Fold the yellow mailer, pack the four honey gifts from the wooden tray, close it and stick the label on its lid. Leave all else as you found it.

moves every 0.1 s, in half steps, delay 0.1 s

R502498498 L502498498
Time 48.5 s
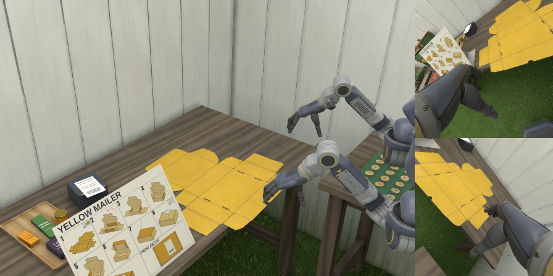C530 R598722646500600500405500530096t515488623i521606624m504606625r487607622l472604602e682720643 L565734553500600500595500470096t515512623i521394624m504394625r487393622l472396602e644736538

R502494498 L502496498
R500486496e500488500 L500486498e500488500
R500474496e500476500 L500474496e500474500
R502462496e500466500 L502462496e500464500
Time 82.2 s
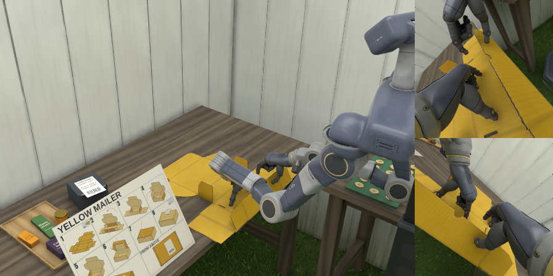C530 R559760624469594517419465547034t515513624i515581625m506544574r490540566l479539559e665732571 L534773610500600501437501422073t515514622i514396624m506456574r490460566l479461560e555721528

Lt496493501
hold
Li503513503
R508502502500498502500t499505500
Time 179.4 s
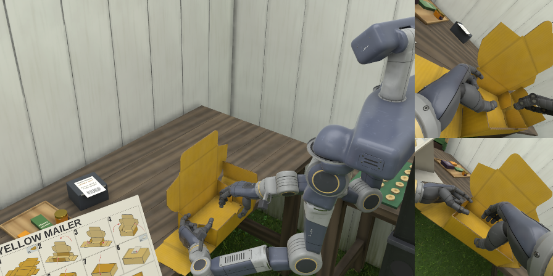C530 R523746559469594514414466539054t515512624i521581625m504582625r488582622l473581611e633733559 L495757556542504590591499458046t522493625i515409625m506456575r490460566l478461560e569734490

Rl499503498 Lt486502498
Rl499504498 Lt485503498i494497498
Rl499504498 Lt485504498i494497498
Rl499504498 Lt484504498
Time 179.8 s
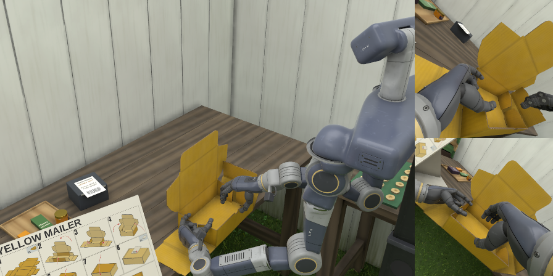C530 R523744559468594512413466534054t515512624i521581625m504582625r488582622l473581611e634734560 L495757556542504590591498458044t519493625i515411625m506456575r490460566l478461560e569734490

R507492514504488498500l499503498
R518476539512466497500l499503498 Lt484505498i495496499
R526464558518450495500l499503498 Lt484505497
R530460562520446495500l499504498 Lt484505497
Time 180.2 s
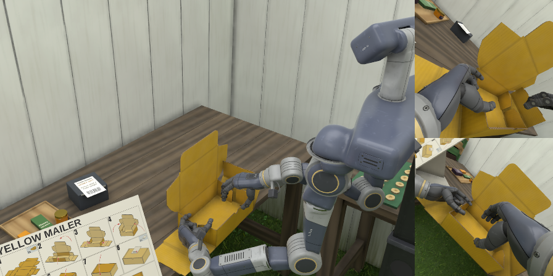C530 R525742563468594513409466522054t515512624i521581625m504582625r488582622l473581611e636734562 L494757556543505590590498457044t518493625i514412625m506456575r490460566l478461560e569734490

R530462566520444495500l499504498 Lt483505497i495495499
R530466570522444493500l499504498 Lt483506497
R529470580524448494500l499504498 Lt483506497
R530476594526450494500l499504498e432490500 Lt483506497i496495498
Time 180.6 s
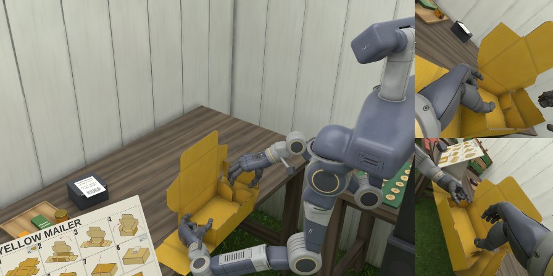C530 R532733578466593514407469478054t515512624i521581625m504582625r488582622l473581611e635734563 L494757556543505590591497458044t517493624i514412626m506456575r490460566l478461560e569734490

R533486604524454498500l499503498 Lt482506497
R537496607520458507500l499503498
R537508607511460515500l499503498 Lt483505497
R533522604505460522500l499504498 Lt483504497
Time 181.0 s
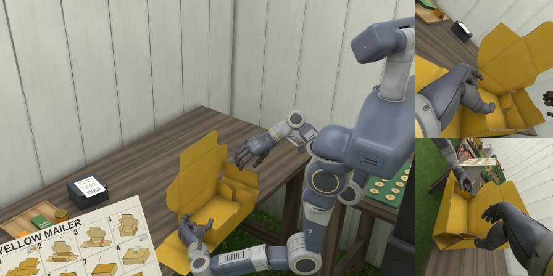C530 R539729600460590517421476444054t515512624i521581625m504582625r488582622l473581611e623732566 L494757556543505590591497458045t517495624i514412625m506456575r490460566l478461560e569734490

R518538589496458526500l499504498
R498558562488458525500l499504498 Lt484503497i497495499
R488558537487464519500l499504498 Lt485502497
R489536517491478511500l499503498
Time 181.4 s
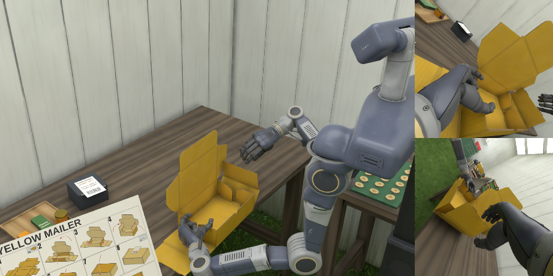C530 R543737619441581499448461424054t515512624i521581625m504582625r488582622l473581611e613728577 L494757556542505590591497458045t517494624i515412625m506456575r490460566l478461560e569734490

R494514504l499503498
R498504498500498500500l499503498 Lt485503497
Rl499504498 Lt485505498
Rl499504498 Lt485506498
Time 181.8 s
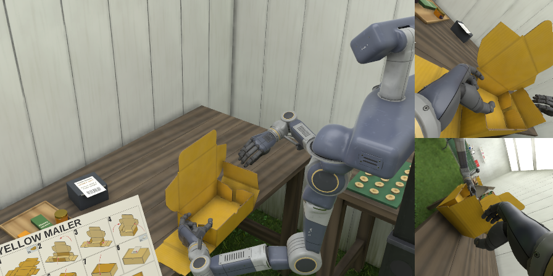C530 R541742621437577489459455421054t515512624i521581625m504582625r488582622l473581611e610726582 L494757556542505590591497458043t518492623i515411625m506456575r490460566l478461560e569734490

Rl499504498 Lt485507498i495495500
Rl499504498 Lt486506498
Rl499503498 Lt486506498i495496499
R498500496l499503498
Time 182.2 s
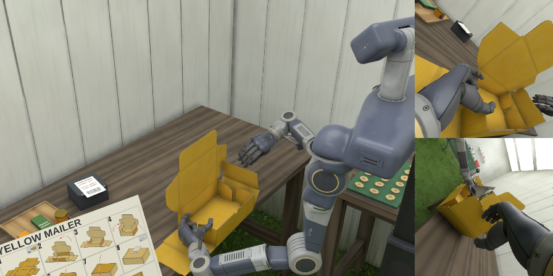C530 R541742621437577489459455421054t515512624i521581625m504582625r488582622l473581611e610726582 L494757556543505590591497458045t518494623i515410626m506456575r490460566l478461560e569734490

Rl499503498 Lt485506497
Rl499504498 Lt486506497
R500500498l499504498 Lt487507498
Rl499504498 Li495496498
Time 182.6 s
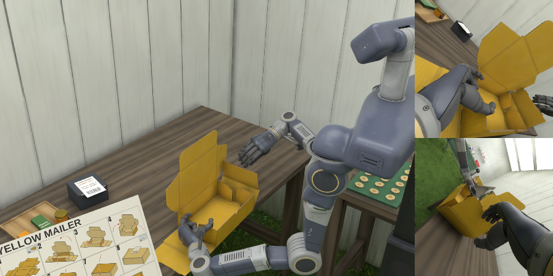C530 R541742621437577489459455421054t515512624i521581625m504582625r488582622l473581611e610726582 L494757556543505590590497458046t519495622i515411626m506456575r490460566l478461560e569734490

R498500498l499504498 Lt487507498
R482506493496488498500l499503498
R465514484490474497500l499503498 Lt487506498
R458520471488476503500l499503498 Lt487506498
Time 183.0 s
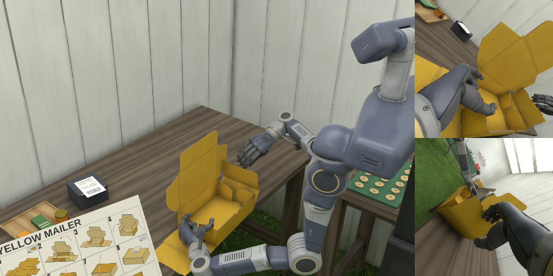C530 R539743619439577483464454419054t515512624i521581625m504582625r488582622l473581611e609725583 L494757556543505590590497458048t519497622i515412625m506456575r490460566l478461560e569734490

R457524455485486509500l499504498 Lt487506498
R457526445485490509500l499504498 Lt487506498i496495499
R461528447489494509500i499501500l499504498
R474520466494498506500l499504498
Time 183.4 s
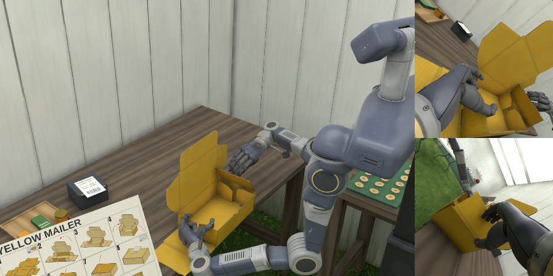C530 R530748609438571468476443421054t515512624i521581625m504582625r488582622l473581611e605722586 L494757556543505590591497458050t520499622i515412625m506456575r490460566l478461560e569734490

Rl499503498 Lt486505498
R498502498l499503498
Rl499503498
R498502498i501500500l499504498 Lt485504498
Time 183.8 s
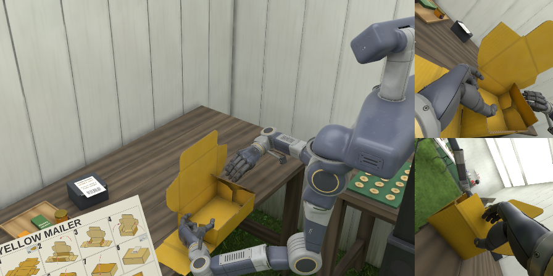C530 R528750606436569466477441422054t515512624i520582625m504582625r488582622l473581611e604722584 L494757556543505590591497458051t520500622i515412625m506456575r490460566l478461560e569734490

R487510489506502496500l499504498e495500488
R473524476512506493500l499504498 Lt484504497
R472528474523512483500l499504498 L506524496
R479524481534518474500l499503498 Lt483504497
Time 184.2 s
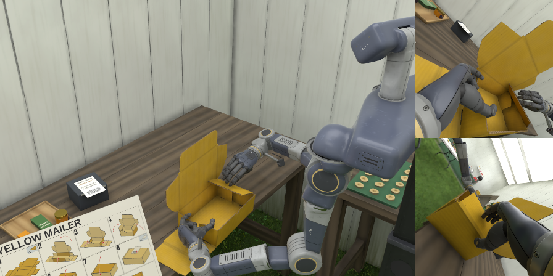C530 R524753603439574473472448419055t515512624i521582625m504582625r488582622l473581611e604722581 L494757556543505590591497458051t519500622i515412625m506456575r490460566l478461560e569734490

R485522487540522470500l499503498
R487524489542524469500l499503498
R485528491544526469500l499504498
R484532493546526469500i500498500l499504498 Lt482503497
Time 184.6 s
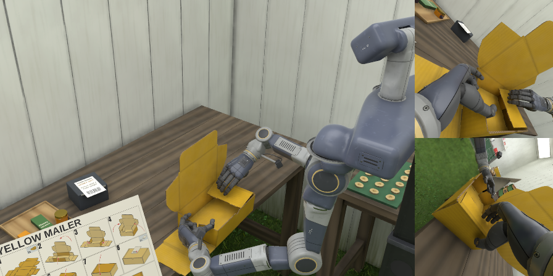C530 R522759602456589508450482415055t515512624i521583625m504582625r488582622l473581611e609726573 L494757556543505590590497458051t519501622i515412625m506456575r490460566l478461560e569734490

R490524495531518478500l499504498
R496510500512508493500i500498501l499504498 Li495496499
Rl499504498
Rl499503498 Lt482503497
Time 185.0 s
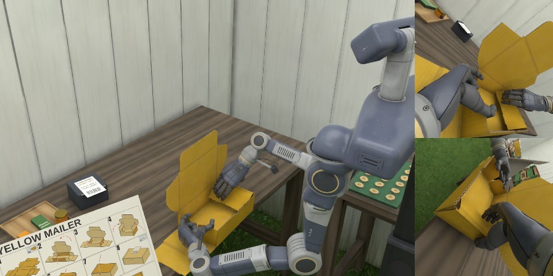C530 R520763602469591528440504420055t515512624i521582625m504582625r488582622l473581611e611728570 L494757556543505590590497458051t518500622i515412625m506456575r490460566l478461560e569734490

Rl499503498
R500504500502500498500t500507500i500500499m500493500r500493500l499503498
R500508502508502497500t500512500i500501499m500488500r500488500l499498498 Lt481503497
R500512502510506495500t500512500m500488500r500488499
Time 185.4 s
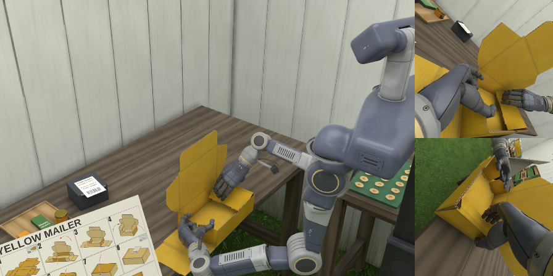C530 R521763602469590530440506420050t515515624i521583625m504578625r488578622l473581611e611728569 L494757556543505590590497458051t518500622i515412626m506456575r490460566l478461560e569734490

R500514502510506495500t500503500i500497500m500499500r500499499l500496498
R500516502510504495500t502519496i499488499m500497498
R500514504508504497500t504534488i499480497m500493497 Lt481503497
R502514504506502498500t504533488
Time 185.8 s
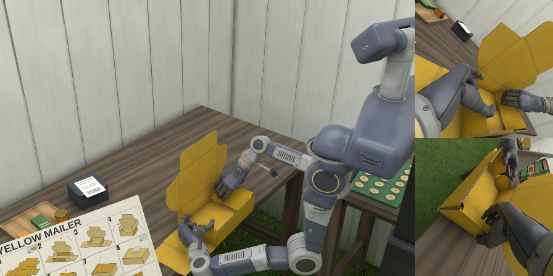C530 R521765603474589538437514424037t514523624i521577625m504573625r488574621l473577609e612728569 L494757556543505590590497458051t517500622i515412626m506456575r490460566l478461560e569734490

R502512498504500502500t504534487i500482496m501489498r500497500l500496500 Li496496499
R498510494t505530488i500485496m501491498r500493500l500492500
R498510494502498502500t506529488i500485496m500490498r500492500
R500510496500498502500t506532486i500484496m500489497r500494500l500494500 Lt481503496
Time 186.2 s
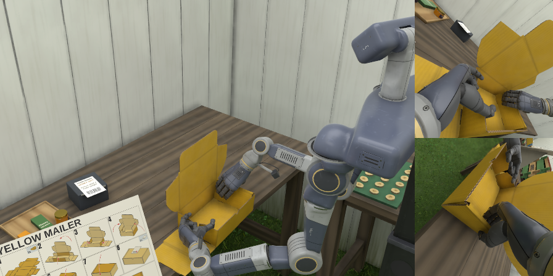C530 R522766605473587541436515425020t514532622i521568624m504567624r488571621l473573609e614729568 L495757556543505590590497457051t517500622i514411626m506456575r490460566l478461560e569734490

R502510498498498504500t506533485i500483495m500488496r500496500
R502510500498496504500t507535484i500482495m501487496r500497500l500497500 Li497497498
R500510498498496502500i499481494m501487495r500497500l500497500
Rt507531486i499483495
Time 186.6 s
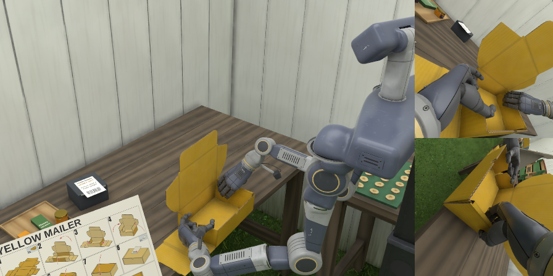C530 R523766606469586541436513424012t514537621i521564624m504563624r488564621l472566609e616730568 L494757556543505590590496458050t516500621i515412625m506456575r490460566l478461560e569734490

Rt506525489i499488496m500491497 Lt480503497
Rt505520492i500492498m500492498r500497500l500497500 Li497496500
R497508490496496502500t506525489i500490497m500491497
R500506494488490507500t507530485i500488495m501490496 Li497496500
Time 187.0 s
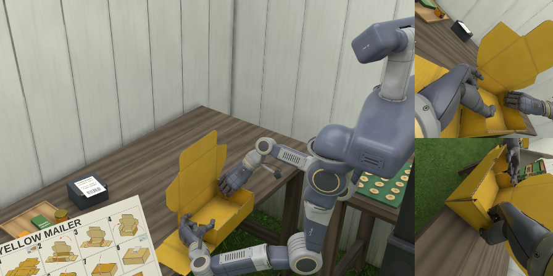C530 R523766606468586540436512424004t513539621i520559623m504559623r488561621l472563609e616730568 L495757556543505590590496458051t516501622i515412625m506456575r490460566l478461560e569734490

R504504496479484513500t507531484
R504504498473480518500t508532483i499485494m501487494r500495498l500497500
R506502498471480520500i499484494m500486494r500494498e485494511
R506500498471480518500t508530484i500483493m500485493l501497499
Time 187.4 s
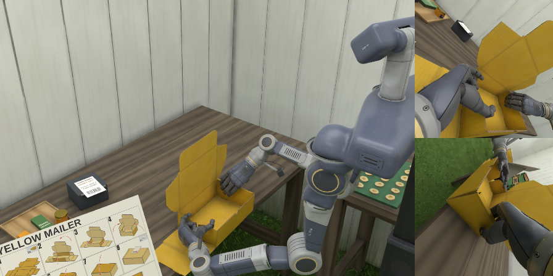C530 R524766607455586522445493417003t514542621i520560624m505560624r487561622l472561610e616730570 L494757556543505590590496458051t515500622i515412626m506456575r490460566l478461560e569734490

R504498498475482516500r501493498l501495499
R500498498485488513500
R498498498
R498498496496500504500t506529485m500485492r501493497
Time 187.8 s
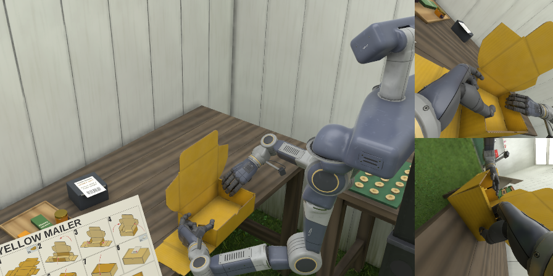C530 R525766607445583505456477413002t515542621i522560624m505559625r488560622l473562610e613728574 L494757556543505590591496458051t515500622i515412626m506456575r490460566l478461560e569734490

hold
hold
R495504492518510499500
R493512488536522496500
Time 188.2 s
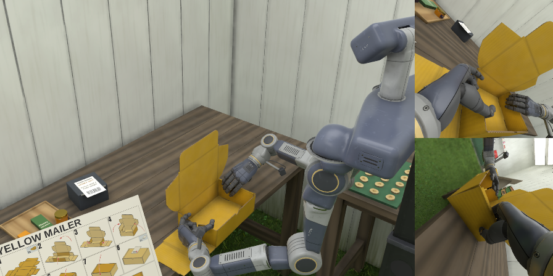C530 R525766607446584507455478414002t515542621i522559624m504559625r488560622l473562610e613728574 L494757556543505590590496458051t515500622i515412626m506456575r490460566l478461560e569734490

R495520488538524500500t506528486m501484491 Li497496498
R495528490532518506500
R494538494520510505500t507529485i498485494l502499499
R496546498508502502500t506534480m501490495r500496498l501500500
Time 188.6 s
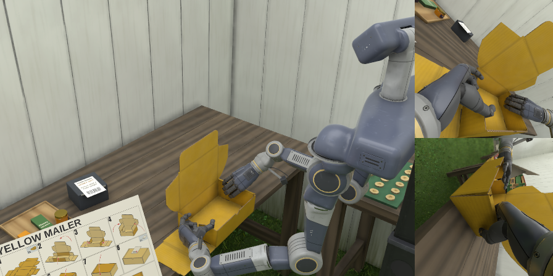C530 R525766606447577537442499418003t514539622i522557623m504557624r488558621l472558609e624732567 L495756556543505590590496458051t515499622i515411625m506456575r490460566l478461560e569734490

R498552500i498486494m501491496l500499500 Li497498500
R498554500
R496548500498500496500
Li497500500
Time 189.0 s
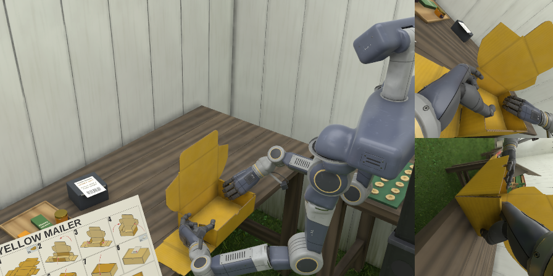C530 R525769606445574539441499419003t510540622i520557623m504558624r488558621l472559609e627733566 L495756556543505590590496458051t515499622i515409625m506456575r490460566l478461560e569734490

hold
Li498501500
Rt508528486i500488495m501492497r500497499l501500500 Li498501500
R496546500t503511496i500495498m500497499r500499500l501500500 L506528502i498501500
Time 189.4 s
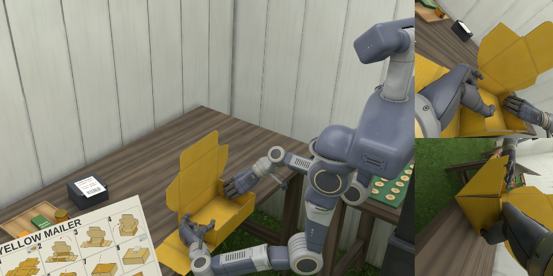C530 R525769606445574539441499419003t510539621i520557623m504558624r488558621l472559609e627733566 L495756556543505590590496458051t515499622i515410625m506456575r490460566l478461560e569734490

R496548500t500499500i500501500m500501500r500501500l500501500 L508528504i498501500
Rt501499500i500502500m500502500r500502500l499502500 L508526504
R498540502t502499499i500504500m500504500r500504500l499504500 L508526504
Rt502499499i500505500m500505500r500505500l500505500
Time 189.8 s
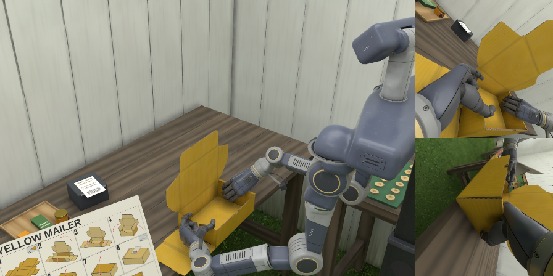C530 R524771605448577538441499419009t508534622i521558623m504559624r487560621l472560609e625732566 L495757556543505590591496458050t515500622i515412626m506456575r490460566l478461560e569734490

Rt504489501i500514502m500512501r500511501l500512500 L508526502
Rt506477502i500522503m500517502r500518501l500520500
Rt506478502m500517501r500516501l501514500
Rt503489501i500508501r500510500l501510499
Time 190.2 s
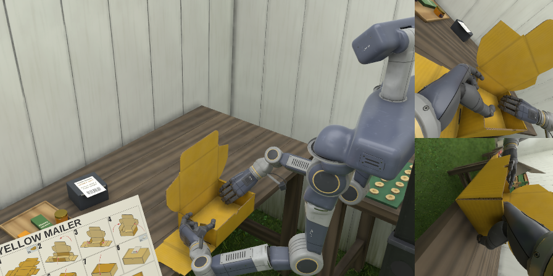C530 R524771605449578537441500419043t513517624i521577625m504574625r487575622l472578610e625732567 L495757557543505590591496458050t515500622i515413626m506456575r490460566l478461560e569734490

Ri500501500r500504500l500505499
Rt500501500r500502500 Li498498499
R504524506 L506514502500502498500t482503496
R506504502i500501500 L500484502497504492500i497498499
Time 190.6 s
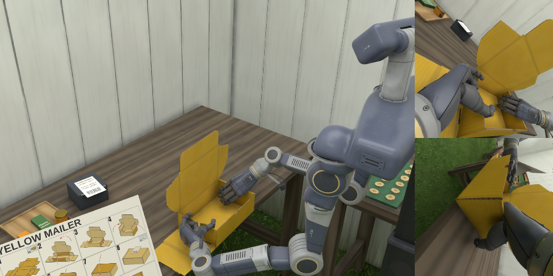C530 R524771605449578537441500419055t515511624i521581626m504582625r487582622l472584609e625732567 L495757557543505590590496458050t514500622i515413625m506456575r490460566l478461560e570734490

R510488501504500504500 L496450498492510503500
R512478507500500504500 L501418486487524543500t492502498i499499500
R513472513498500500500 L511402477483536575500t509496504i502500501
R517480517494500496500 L520402475481540585500t516493505
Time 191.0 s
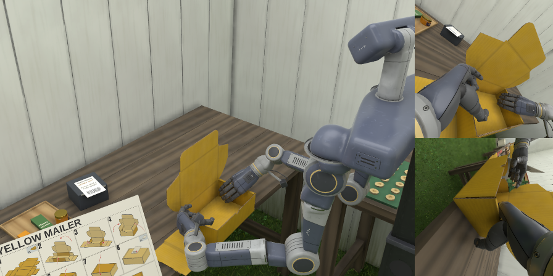C530 R525768606450578537441500420055t515512624i521582626m504582625r487582622l472584609e626733566 L495745555551522583584507446054t498502619i513411625m506456575r490460566l478461560e568734490

R519492521494500494500 L517422481481536573500t515493504i502501500
R522498527 L508460493489520539500t508496502
R528500534 L504490498
R537500542 L504500500
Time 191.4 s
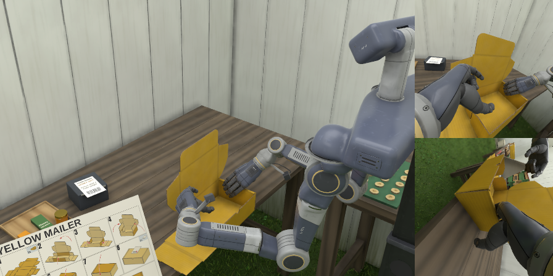C530 R530766612453581535441500420055t515512624i521582626m504582625r487582622l472584609e624732568 L498733551550553568563532429046t514495624i515412625m506456575r490460566l478461560e561733492

R545500549
R547500551
R543500547
R534502536
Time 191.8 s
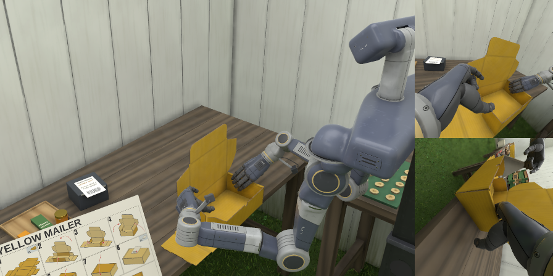C530 R539766622453581535440500420055t515512624i521582626m504582625r487582622l472584609e624732570 L498733551551552568563532429046t515495624i515412625m506456575r490460566l478461560e561733492

R521500519
R502496498
R489484483498500498500
R485458479496500496500e478496499
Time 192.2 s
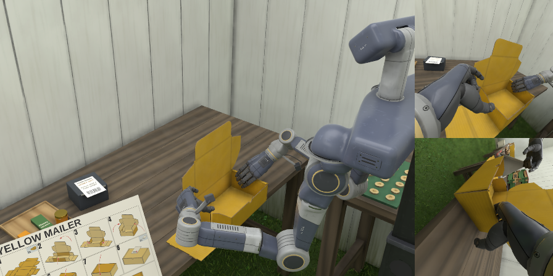C530 R542766625453581535440500420055t515512624i521582626m504582625r487582622l472584609e624732571 L498733552551552568563532429046t515495624i515412625m506456575r490460566l478461560e561733492

R485436483495500492500
R491424491489500485500
R498432500487500483500
R502462502493500490500
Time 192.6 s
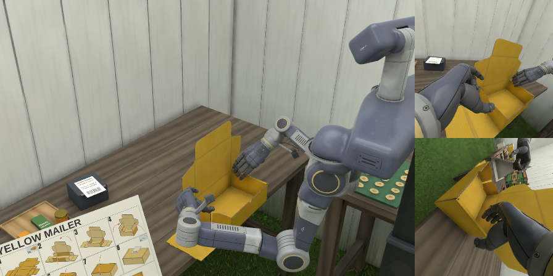C530 R539754622458586531441500419055t515512624i521582626m504582625r487582622l472584609e617730573 L498733551551552568563532429046t515495624i515412625m506456575r490460566l478461560e561733492

hold
hold
hold
hold
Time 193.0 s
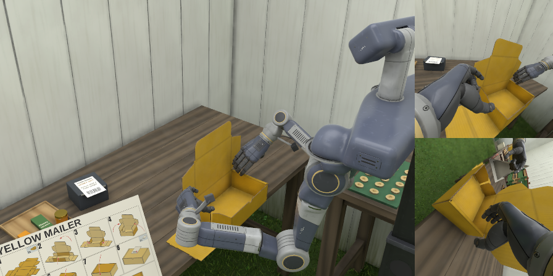C530 R539749622463588528441500420055t515512624i521582626m504582625r487582622l472584609e613728575 L498733551551552568563532429046t515495624i515412625m506456575r490460566l478461560e561733492

hold
R504500498 L500500500
hold
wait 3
Lt500503501i501496501m500500508r500501503
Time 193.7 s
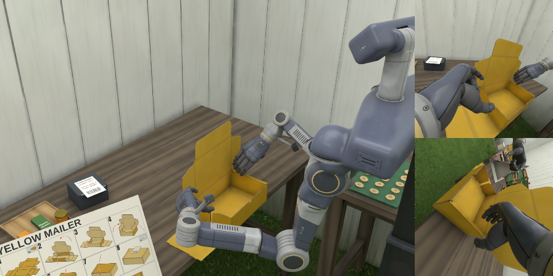C530 R539749622462588528441500419055t515512624i521582626m504582625r487582622l472584609e613728575 L498733552551552568563532429046t515495624i515412625m506456575r490460566l478461560e561733492

Lt500509501i503490501m499491529r500502518l501503510
Lt501514499i505489500m498463545r497480546l500495533
Lt501513497i505488498m498441538r496443550l496465546
Lt500508498m499449519r497440533l491437531
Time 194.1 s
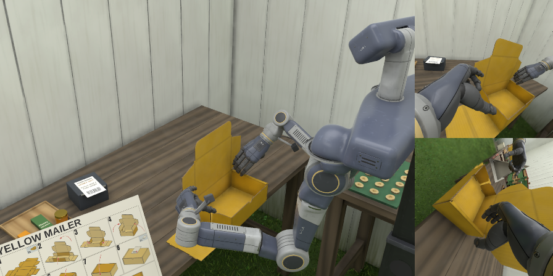C530 R539749622462588528441500419055t515512624i521582626m504582625r487582622l472584609e613728575 L498733552551552568563532429074t515506625i519400626m505435616r489452604l479461585e561733492

Lt500504499m500475503r500456507
Lm500491500r501483498l498470494
Lr501492498l501489495
R495498488494502494500 L510498501499504510500t500494501i500506501m500507499r500505499l501508503
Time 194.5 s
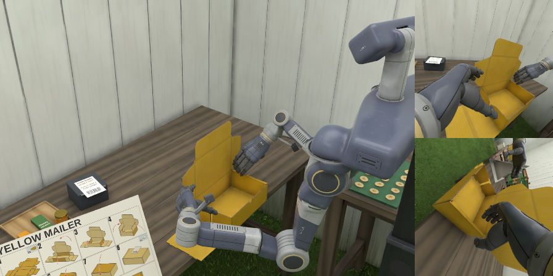C530 R539749622462588528441500419055t515512624i521582626m504582625r487582622l472584609e613728575 L498733552551552568563532429096t515512623i521394624m504395626r487396622l471399604e561733492

R476492460480508475500 L532500502492510534500t500488501i500512501m500511499r500512500l501509504
R460488435466512460500 L550502505487516551500t500486501i500514501m500511500r500512500
R455492427463512456500 L556502508486518557500t500487500i500512500m500513500r500512500l500508502
R460512437468512462500 L556502506486518559500t500487500i500512500m500512500r500511500l500509502
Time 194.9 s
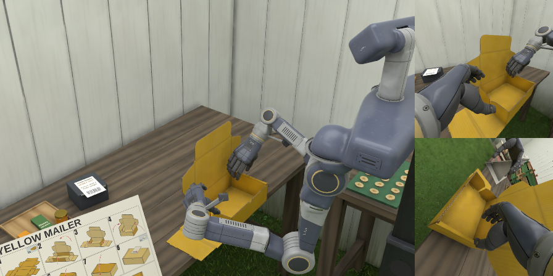C530 R534748612484598513436499423055t515512624i521582626m504582625r487582622l472584609e606725576 L504734552539569560546542422076t515499624i521408626m504406625r487408622l473407608e565734491

R476552460479508477500 L558504502486516561500t500495500i500501500m500501500r500505500l500504501
R493586482491504489500e500500494 L565510492488510559500t501482499i500508500m500503500r500504500l500503500
R500600494 L572518472490496556500t500499500i500501500m500501500
R504590498 L567530448497480546500t500486498i500509499m500507499l500501500
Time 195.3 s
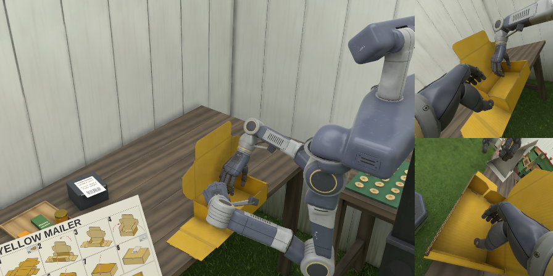C530 R529762604501600500432500427055t515512624i521582626m504582625r487582622l472585609e600721576 L516737551508586550518548414053t516484624i521417626m504414625r487416622l472415609e578734485

R504562500 L549544427508464527500t499505500i500500499m500503500
R502538500 L527562418515456511500i500499500
R500532500 L505586422516460507500
R502542500 L488606435512466505500e547470491
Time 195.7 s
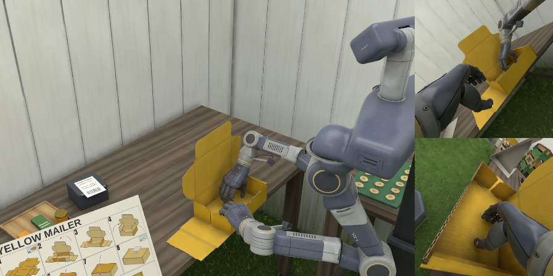C530 R530772603499600500432499427055t515511624i521581625m504582625r487582622l472585609e602722576 L524747535478582553531557424053t515486624i521419625m504418625r487417622l472415609e612724472

R504544502 L475616446510470505500e513492491
Rt500503501 L473618456508474504500e492508501
Rm500501501 L476620474504476502500e481518517
Rt499504501i499503501 L476612496502480502500e470524526
